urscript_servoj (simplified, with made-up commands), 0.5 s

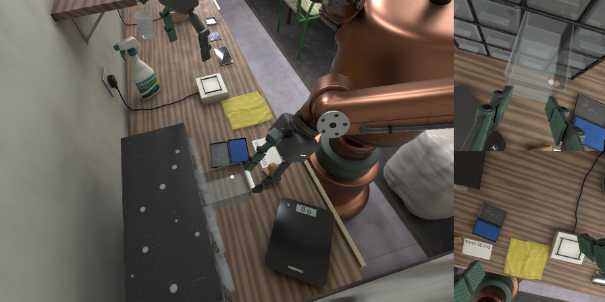R joints 134 9 106 93 56 98 106, 552 -442 349, 0 0 -100, 0 -100 0, 138. L joints 125 39 -109 84 -73 45 -141, 669 -75 200, 47 -26 -84, -48 -87 0, 55. Torso joints 338. Camera 899 102 746, -35 -44 -83, -71 70 -7
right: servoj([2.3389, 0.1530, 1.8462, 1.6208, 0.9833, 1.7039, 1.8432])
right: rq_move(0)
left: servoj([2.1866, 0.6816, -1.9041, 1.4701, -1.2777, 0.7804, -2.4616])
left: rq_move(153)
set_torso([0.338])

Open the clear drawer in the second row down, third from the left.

right: servoj([2.3403, 0.1511, 1.8455, 1.6239, 0.9831, 1.7028, 1.8420])
left: servoj([2.1947, 0.6976, -1.9052, 1.4994, -1.2864, 0.7797, -2.4463])
left: rq_move(160)
